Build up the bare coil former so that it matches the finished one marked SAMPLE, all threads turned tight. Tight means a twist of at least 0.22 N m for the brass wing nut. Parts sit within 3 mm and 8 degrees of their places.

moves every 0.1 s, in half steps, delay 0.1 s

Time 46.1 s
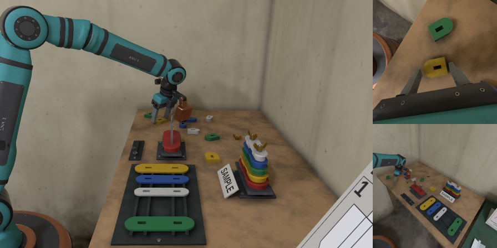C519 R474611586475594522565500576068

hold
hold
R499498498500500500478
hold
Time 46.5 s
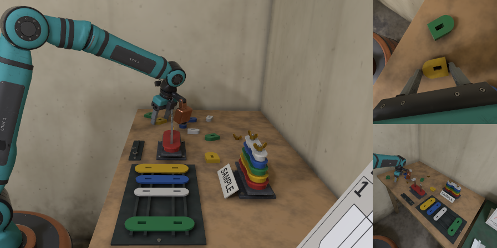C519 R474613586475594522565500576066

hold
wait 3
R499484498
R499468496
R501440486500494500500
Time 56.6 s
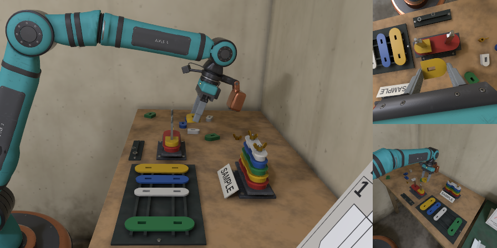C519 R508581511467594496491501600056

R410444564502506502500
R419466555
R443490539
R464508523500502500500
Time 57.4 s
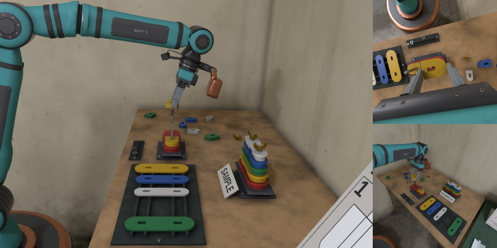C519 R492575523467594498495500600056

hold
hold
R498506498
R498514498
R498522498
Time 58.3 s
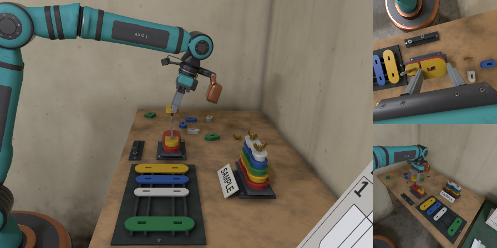C519 R492581523467594498495500600056

R498570498
R498582498
R498584498
R498570500
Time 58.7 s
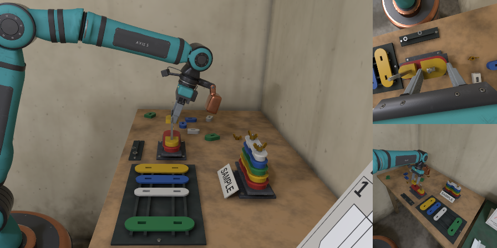C519 R492592523467594498495500600056

R498550500
hold
R498512498
hold
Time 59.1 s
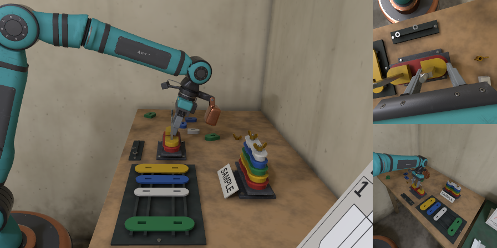C519 R492600523467594498495500600056

hold
R498500498500500500510
hold
hold
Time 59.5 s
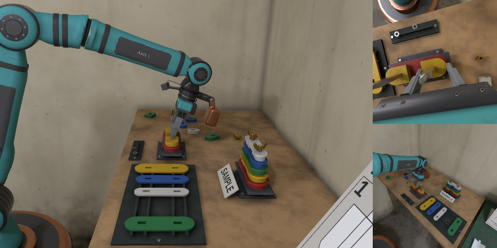C519 R492601523467594498495500600066

hold
R496494500
R498484500
R498466498
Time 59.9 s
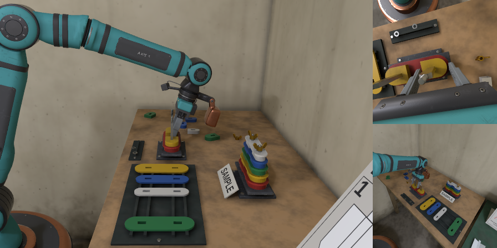C519 R492600523467594498495500600066

R498436498
R498406494500500498500
R497382484501500492500
R494372468501500488500
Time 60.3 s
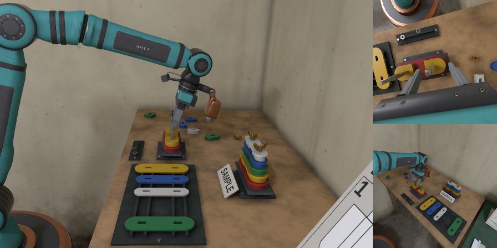C519 R492588522468595498495500600066

R490380439501500484500
R488400411501500482495
R485434387501500482500
R484468369501500482500
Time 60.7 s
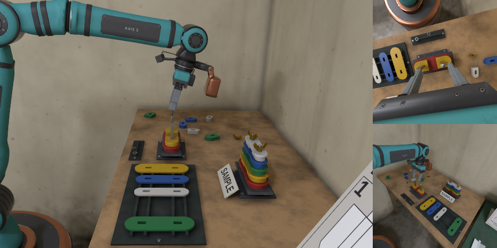C519 R491573513475597499495500600061

R484504363501500482500
R482532363501500480500
R484554369499500480500
R483572375499500480500
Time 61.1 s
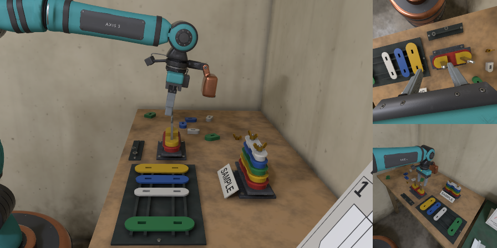C519 R489574492485599500495499600061

R486590387499500480500
R487604401499500482500
R490610425499500484500
R493608450499500488500
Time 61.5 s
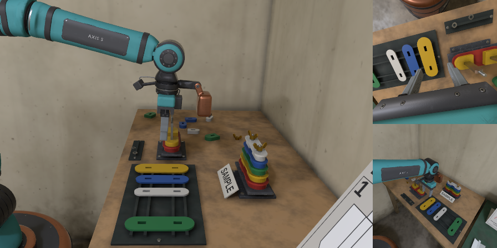C519 R487588475495600500495499600061

R495590472
R497568486
R496542496500500496500
R496524500
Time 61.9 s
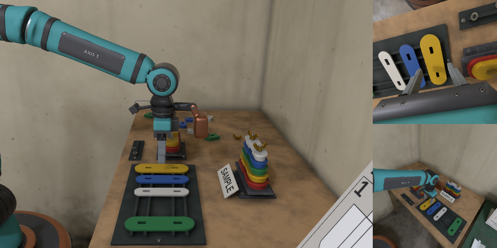C519 R486603470499600500495500600061

R498510500500500498500
hold
hold
hold
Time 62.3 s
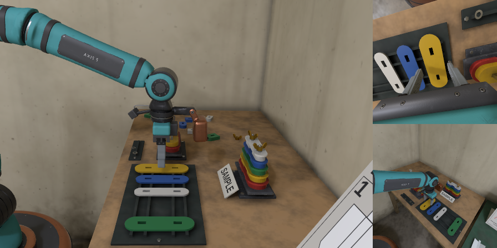C519 R486604469500600500495500600061

hold
R498506500
R498514500
R498524500
R498528500
R498528500
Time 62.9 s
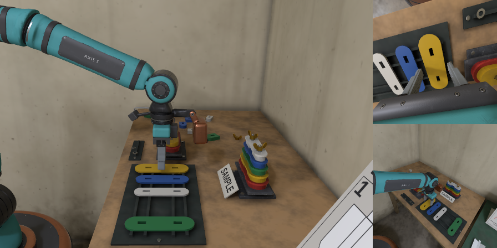C519 R486606469500600500495500600061

R500522500
R498514500
hold
R498502500
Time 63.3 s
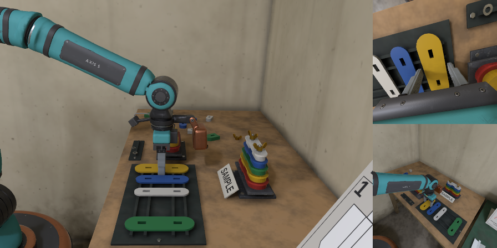C519 R486611469500600500495500600061

R498500500500500500480
hold
hold
hold
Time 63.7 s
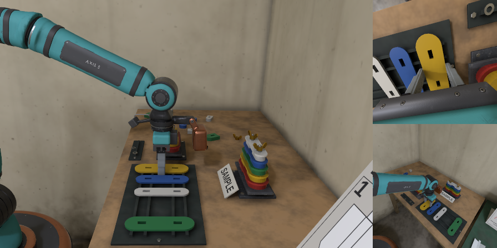C519 R486611469500600500495500600052

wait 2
R500484500
R500468502500504500500
R500446504500516500500
R500426510500532500500
R501408522500552500500
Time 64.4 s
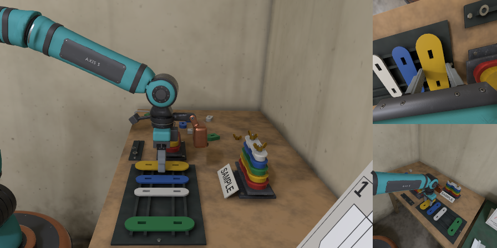C519 R486606470500600500500500600052

R501396536500570500500
R505388552500582500500
R505388566500590500500
R507390580500592500500
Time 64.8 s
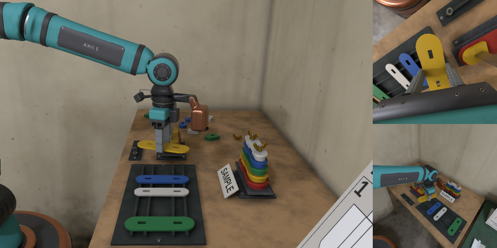C519 R487590476500600500537500593052

R509396591500594500500
R510406601500596500500
R510418609501596502500
R512440614501594501500
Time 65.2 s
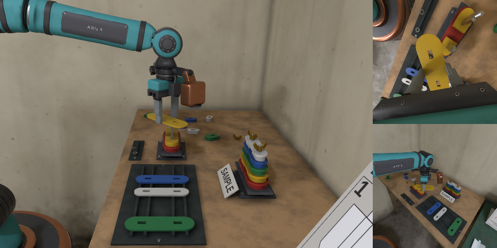C519 R489576488500600500574500567052

R512464613502588501500
R509496595502576501500
R505524572502562501500
R503538544502542500500
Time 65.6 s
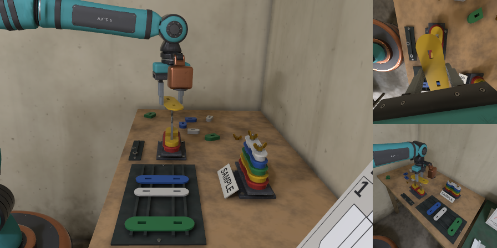C519 R491569507500600500598500520052

R500542522500526500500
R499532510
R498522504
hold
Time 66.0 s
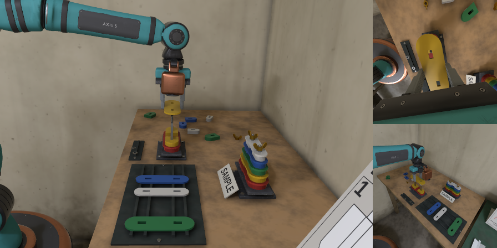C519 R491576511500600500600500505052

hold
hold
hold
R498504498
R498512496
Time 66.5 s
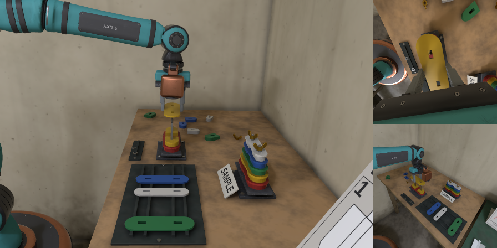C519 R491577511500600500600500505052

R498518496
R498524498
R498530500
R498538500
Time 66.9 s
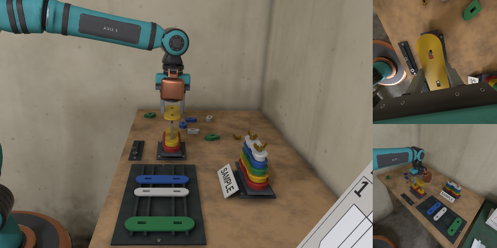C519 R491580511500600500600500505052

R498548498
R498558498
R498568498
R498572500
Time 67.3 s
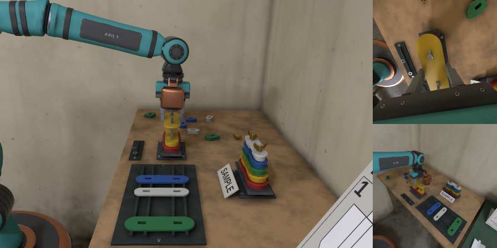C519 R491589511500600500600500505052

R498560500
R498542500
R498524498
hold
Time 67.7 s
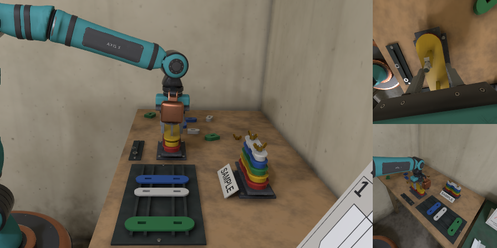C519 R491597511500600500600500505052

hold
hold
R498500498500500500510
hold
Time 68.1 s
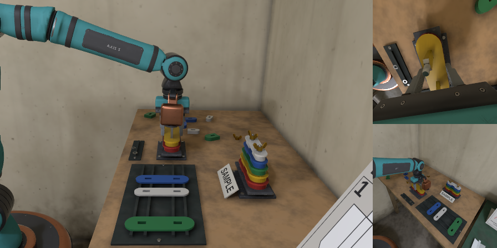C519 R491599511500600500600500505052

hold
hold
R496494500
R496484500
R496468502
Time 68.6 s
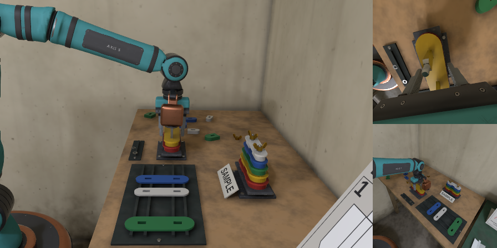C519 R491599511500600500600500505062

R493440512500504500500
R491416528500508500500
R481406555500512500500
R471410583500516500500
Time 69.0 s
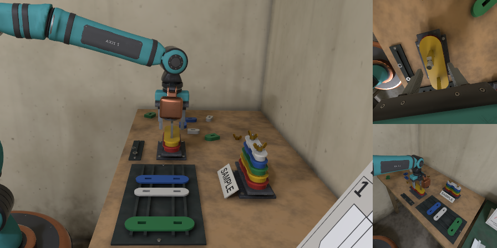C519 R491592513500600500600500503062

R464430609500518500500
R459452624502518500500
R456474633502520500500
R454490637502520500488
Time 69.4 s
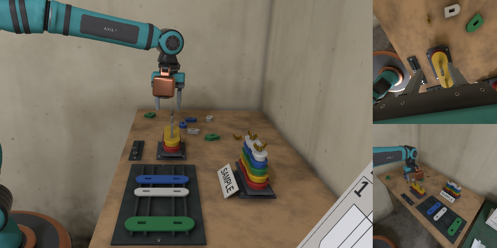C519 R486580528500600499600500494062

R453504638502520500500
R456514640502520500500
R455522638502520500500
R455528638502520502500
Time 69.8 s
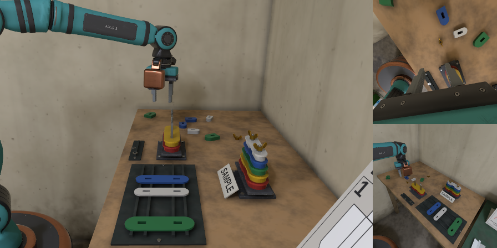C519 R479580550501600500599499483050

R456536635502520502500
R455540635502520502500
R456546633500520500500
R457550631500520500500
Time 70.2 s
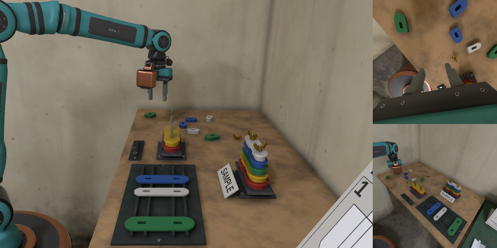C519 R472586574500600500596500471050

R457556629502518499500
R460562626503518501500
R462564615503516501500
R467566600503514501500
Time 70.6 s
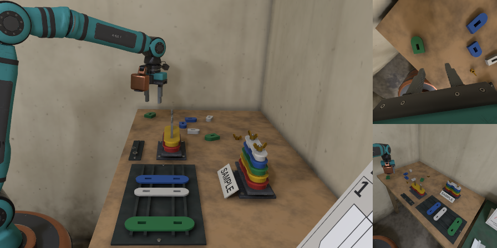C519 R466593592500600499593499462050

R477558571502510499500
R483548545
R491534522
R495522507
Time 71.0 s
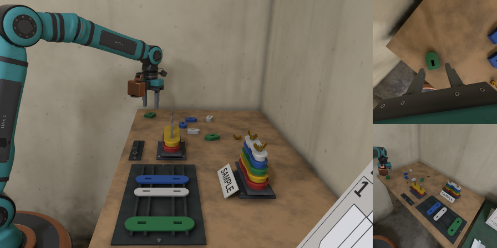C519 R462603606500600500590499456050

R496510502
hold
hold
hold
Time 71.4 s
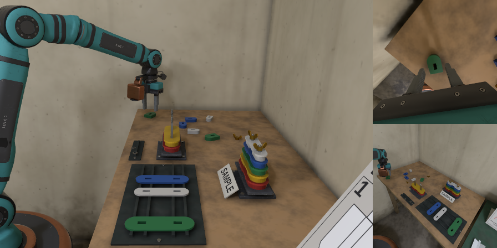C519 R462606607500600500590500456050

R497506499
R497514499
R497524499
R499530498
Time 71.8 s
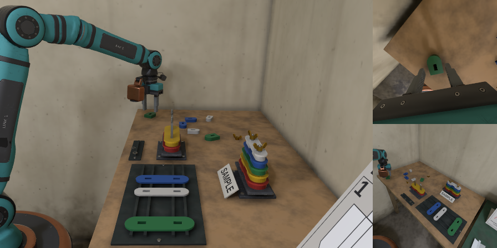C519 R462608607500600500590500456050

R499530498
R499526498
R497516499
hold
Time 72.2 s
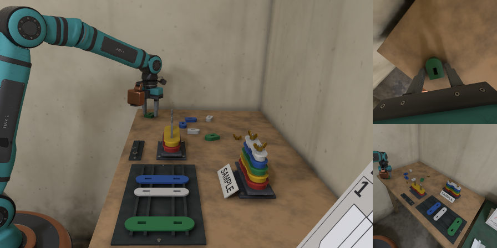C519 R462612607500600500590500456050

hold
R499498498500500500476
hold
hold
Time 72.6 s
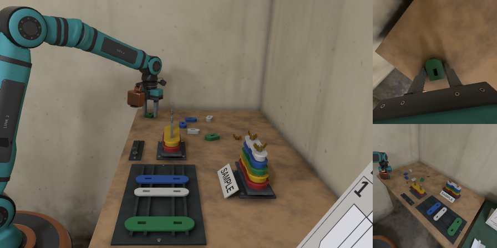C519 R462613607500600500590500456037

hold
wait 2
R497484499
R498468496
R502444486500498500500
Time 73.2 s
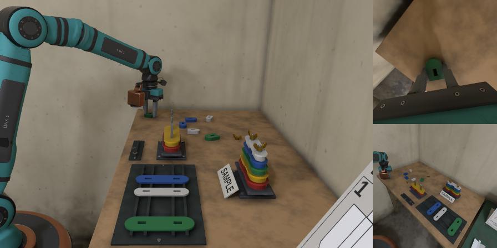C519 R462613607500600500590500456037

R508426467500496500500
R519414438500490500500
R527412412500484500500
R534416392500480500500
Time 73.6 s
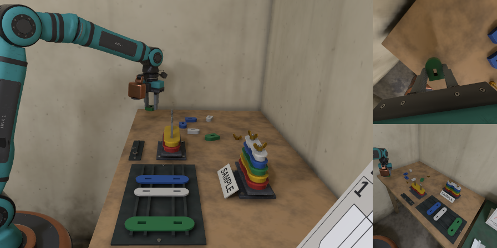C519 R464602601500600500591500459037

R538424381500478500500
R539430377500478500500
R541434372499478498500
R542438371497478499500
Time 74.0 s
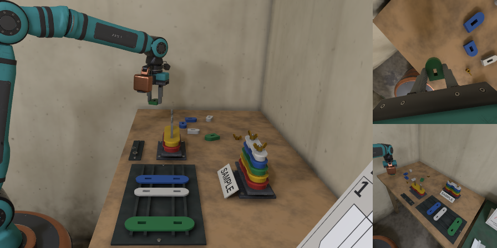C519 R471589580500600501596501472037

R543442369498476499500
R542446367498476501500
R541448366500478500500
R544452366500478498500
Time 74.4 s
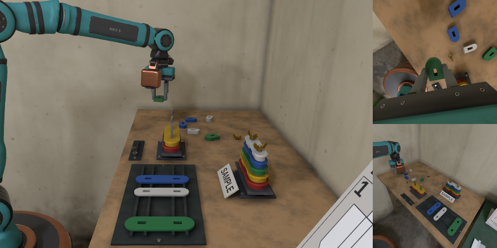C519 R477581563499600501599501483037

R543456364498478498500
R545460363498478498500
R543466363498478498500
R542476371498480500500
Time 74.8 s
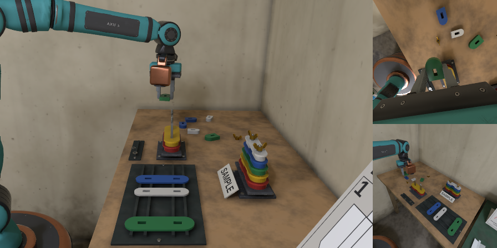C519 R484575541500600501600500495037

R536488383498482500500
R528502412
R517514440
R507518468
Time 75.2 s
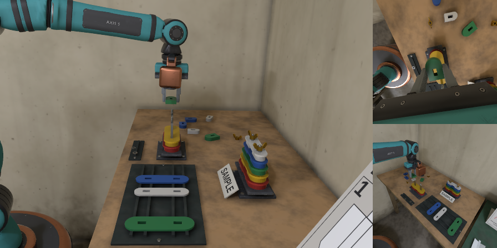C519 R490573524499600500600501504037

R503516484500498498500
hold
hold
R498498498500500500500
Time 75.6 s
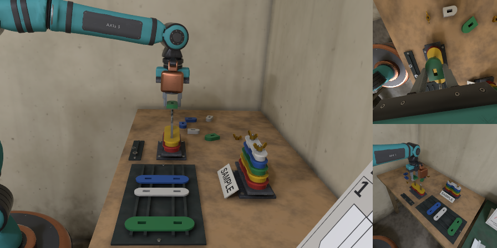C519 R491576522500600500600500505037

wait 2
R498504500
R498512500
R498518500
R498524500
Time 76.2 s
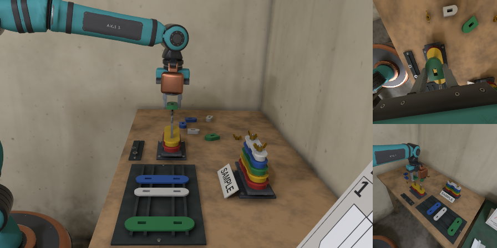C519 R491577522500600500600500505037

R496530500
R498536500
R498544498
R498554498
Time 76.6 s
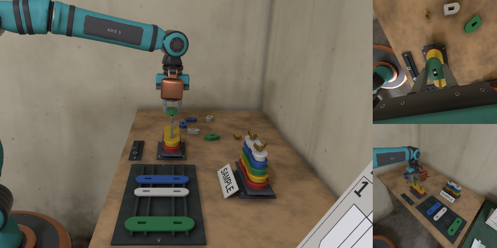C519 R491582522500600500600500505037

R498564498
R498566498
R496556498
R498538498
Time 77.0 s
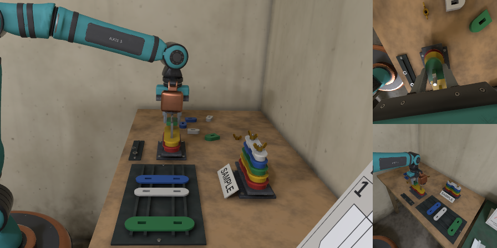C519 R491594522500600500600500505037

R496520498
hold
hold
hold
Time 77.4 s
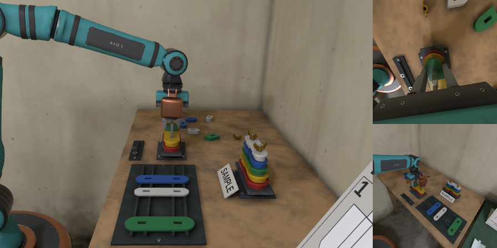C519 R491596522500600500600500505037

R498500500500500500510
hold
hold
hold
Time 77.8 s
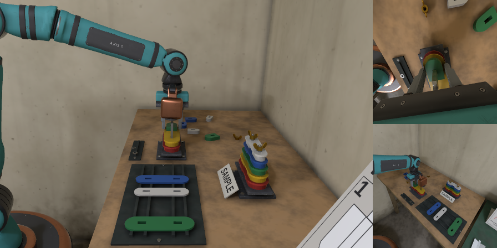C519 R491597522500600500600500505047

R498490498
R498478498
R500452498
R502422500
R512396507
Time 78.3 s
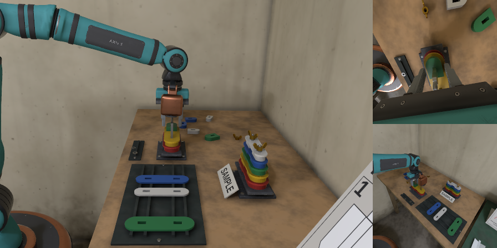C519 R491591522500600500600500505047

R527382515
R551392528500494500500
R574422542500484500500
R593464551500474500520
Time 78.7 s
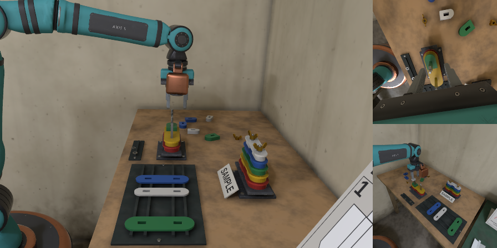C519 R498574526500600500600500508047

R606508558500466500500
R608544559500462500500
R602570557500460500500
R591590553502460500500
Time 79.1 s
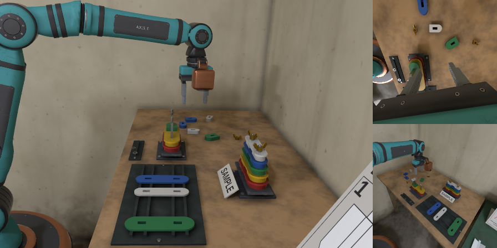C519 R512577534500600499597500524067

R581604545502460499500
R566610537503462499500
R550606526501466498500
R532590517501474498500
